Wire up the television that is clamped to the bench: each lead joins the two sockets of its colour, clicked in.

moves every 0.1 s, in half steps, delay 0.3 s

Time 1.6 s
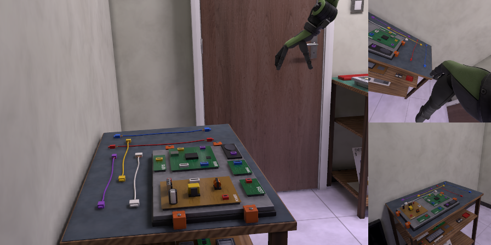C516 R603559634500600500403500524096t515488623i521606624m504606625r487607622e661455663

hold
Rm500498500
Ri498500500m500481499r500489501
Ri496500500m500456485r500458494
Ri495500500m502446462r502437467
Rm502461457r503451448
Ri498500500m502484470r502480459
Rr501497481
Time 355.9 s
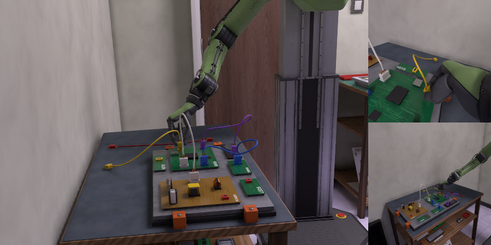C516 R493609573503591458401497486005t517534624i515562625m507545563r490543556e538531658

R501508506500496500500
R504508504504508498500
R504510502502506498500
R502510502500496500500
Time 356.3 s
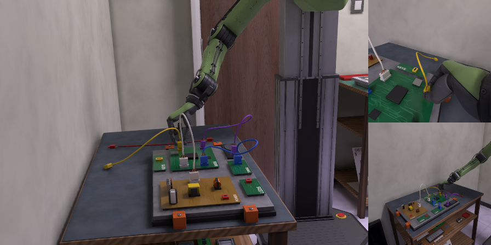C516 R493609574504591458401497485005t517534625i515562625m507545563r490543556e537531659

hold
hold
hold
hold
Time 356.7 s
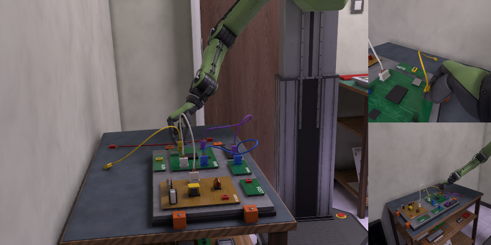C516 R493609574503591458401497487005t517534625i515562625m507545563r490543556e537531659

R502506502
R500504502
R500504500500500500500
R500504498t498519493
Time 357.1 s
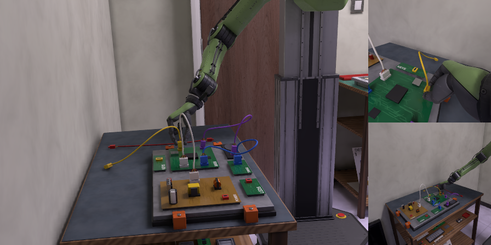C516 R493609574503591458401497486005t517534625i515562625m507545563r490543556e537531659

hold
R500506500
hold
hold
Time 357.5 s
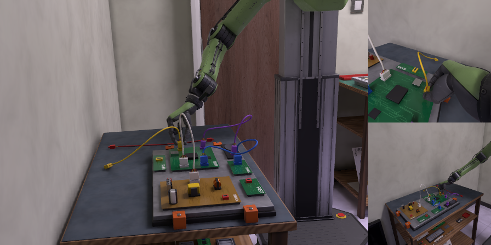C516 R493609574503591458401497486005t516533625i515562625m507545563r490543556e537531659

hold
R500506502502504498500
R498504500502508498500
R498504500504512498500
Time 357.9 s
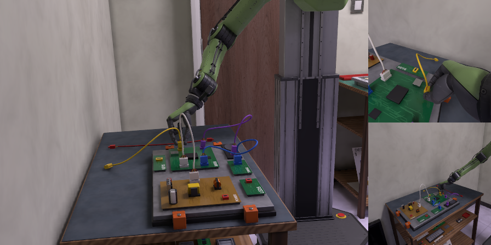C516 R493609573503591458401497486005t516533625i515562625m507545563r490543556e537531659

R498506500504510498500
R498506502502500500500
R496506504498492502500
R496506504500494500500
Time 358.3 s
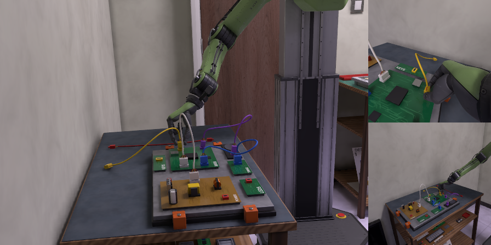C516 R493609573502591459400498492005t515533625i515561625m507545563r490543556e538532657

R498506502502502500500
hold
R498506502502504498500
hold
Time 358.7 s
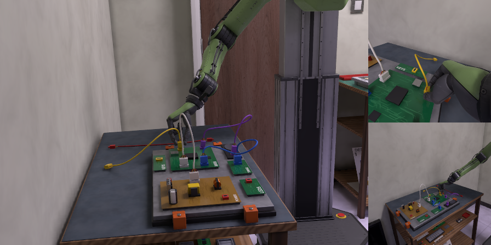C516 R493609573503591458401498489005t515533625i515561625m507545563r490543556e538531658

hold
hold
R498506504496494500500
R497508506490490497500
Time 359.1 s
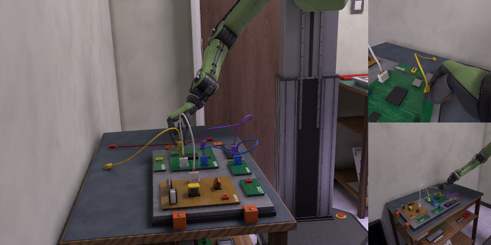C516 R493609573502591459400498491005t515533625i515561625m507545563r490543556e538532658

R497508506489502493500
R497508506493514491500
R500508504494504495500
R500508504496488500500
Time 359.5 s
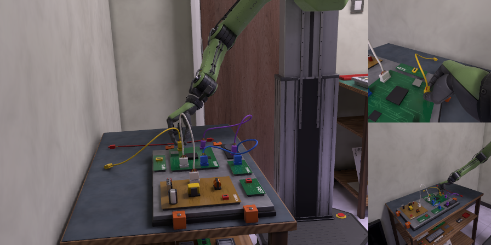C516 R493609573504590456401498487005t515533625i515561625m507545563r490543556e537531659

R498508504498494500500
R500508504500508496500
R500508502500506498500
R500508502500496500500
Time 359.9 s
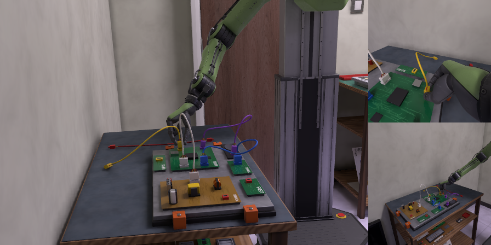C516 R493609574506587451401501488005t515533625i515561625m507545563r490543556e537530660

hold
hold
hold
hold
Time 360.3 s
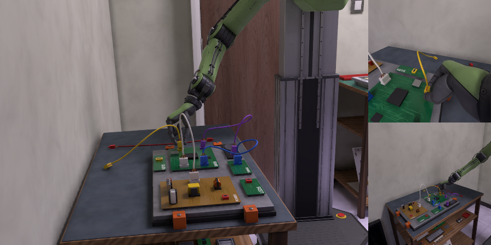C516 R492609574507586450401501489005t515533625i515561625m507545563r490543556e537530661

R500506502
R500504502
R498504500502504500500
R498504500502506500500
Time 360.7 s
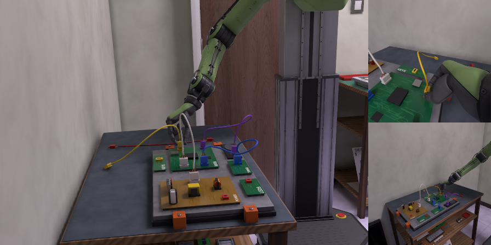C516 R492609574507586450401501488005t515533625i515561625m507545563r490543556e537530661

R500506500500500500500
R500506500498494500500
R500506500502500500500
R498506500504508498500
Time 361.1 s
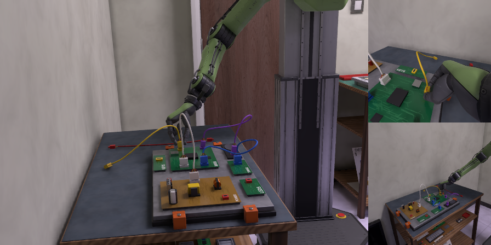C516 R492609574506586450400502490005t515533625i515561625m507545563r490543556e537530660

R500508500502504500500
R500508502500496500500
R498508504500494500500
hold
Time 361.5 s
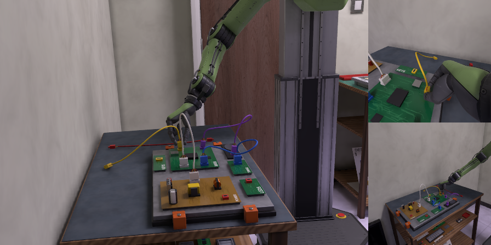C516 R492609574506586450400502491005t515533625i515561625m507545563r490543556e537531660

hold
hold
R498506500500498500500
R498504500500496500500
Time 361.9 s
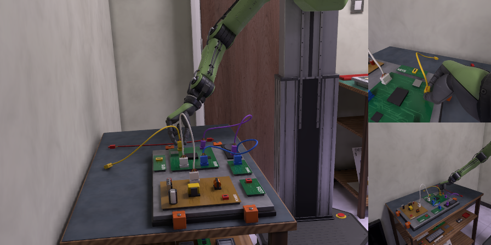C516 R492609574507586450401501488005t515533625i515561625m507545563r490543556e537530660

R498504500498492502500
R498504498498490502500
R502504500500500500500
R504504500506512499500
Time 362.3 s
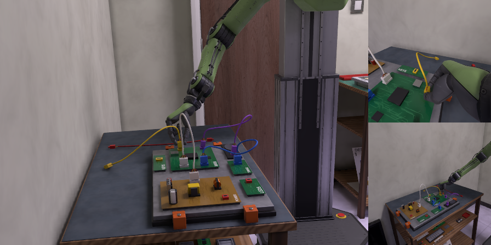C516 R492609574508586449401501486005t515533625i515561625m507545563r490543556e537530661

R506504501510522497500
R506506501510528497500
R502506500508524497500t502519493
R498506500
